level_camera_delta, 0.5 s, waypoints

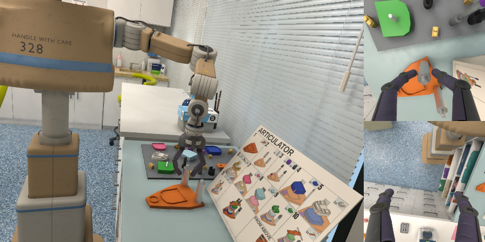R -553 85 677, 0 100 0, 94 0 33, 126, tips 0 -74 146, 0 74 147. L 84 441 814, 0 100 0, 100 0 8, 31, tips 0 24 146, 0 -24 146. Base. Camera 509, 5 30 95, 99 -15 0

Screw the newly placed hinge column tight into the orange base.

R500500500500500500500 L500500500500361500499t500500500i500501500 B500500500
